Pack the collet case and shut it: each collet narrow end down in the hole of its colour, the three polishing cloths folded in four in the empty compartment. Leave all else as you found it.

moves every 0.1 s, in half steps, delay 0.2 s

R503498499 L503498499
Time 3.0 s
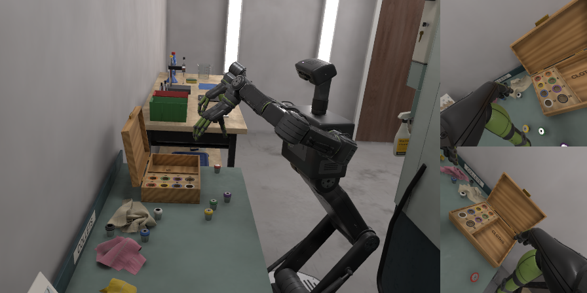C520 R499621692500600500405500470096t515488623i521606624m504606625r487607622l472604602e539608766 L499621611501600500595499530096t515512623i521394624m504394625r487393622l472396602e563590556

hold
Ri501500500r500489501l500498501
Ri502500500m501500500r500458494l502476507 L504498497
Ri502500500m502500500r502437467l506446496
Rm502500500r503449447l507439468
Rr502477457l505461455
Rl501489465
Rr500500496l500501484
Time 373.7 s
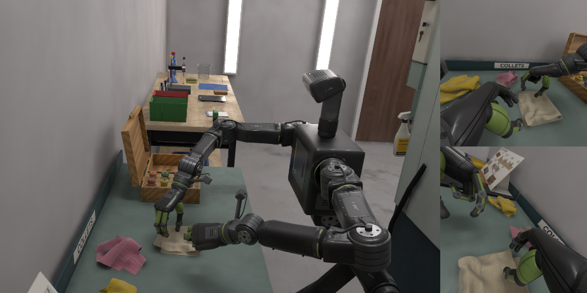C520 R472679538507598481436489424040t515519624i524574625m506575625r490541566l478539559e511621637 L497668512489570570599505511032t515477624i524429625m506430625r490459566l479460559e593623446

R514496558505494503500
R512500554507492504500
R511502547506490506500
R510502540508490507500
R509504534510488507500
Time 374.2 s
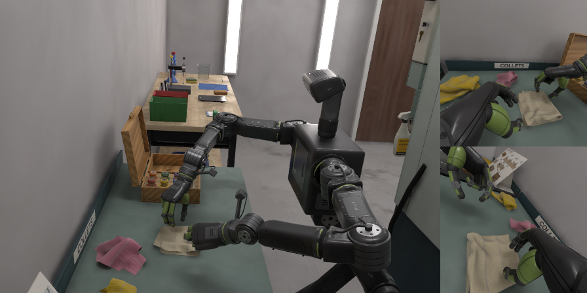C520 R475679552503599485441490420040t515519624i524574625m506575625r490541566l478539559e513619650 L497668512489570570599505511032t515477624i524429625m506430625r490459566l479460559e593623446

R508504527510488507500
R506506522511488506500
R507506517509488505500
R504506514506488506500
R503506511503490504500
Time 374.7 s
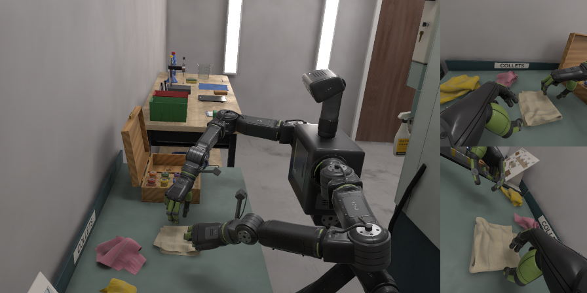C520 R477681559499600494450494413040t515519624i524574625m506575625r490541566l478539559e514618654 L497668512489570570599505511032t515477624i524429625m506430625r490459566l479460559e593623446

R504506509500490500500
R503506506500490500500e500484496
R503504504500494500500e500468491
Re500484496
R501498503500498500500
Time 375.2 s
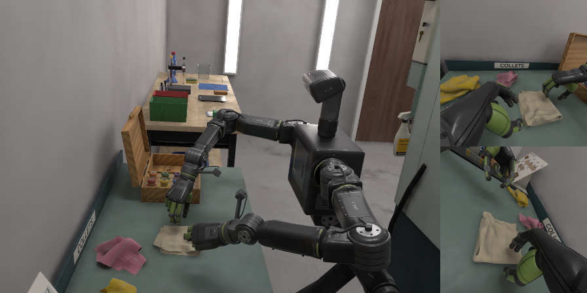C520 R477683561497600496459495409040t515519624i524574625m506575625r490541566l478539559e514615654 L497668512489570570599505511032t515477624i524429625m506430625r490459566l479460559e593624446

Re499512502
hold
R500498504499502502500
hold
Re500488496
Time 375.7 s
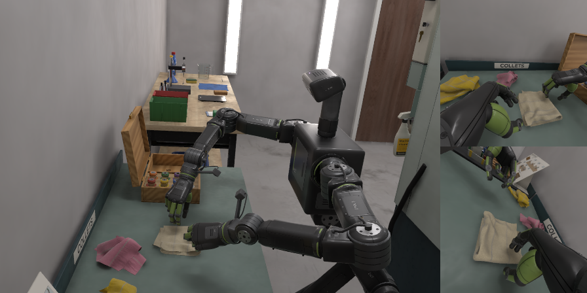C520 R477684561497600496460495409040t515519624i524574625m506575625r490541566l478539559e514616655 L497668512489570570599505511032t515477624i524429625m506430625r490459566l479460559e593623446

hold
R504498502
hold
hold
hold
hold
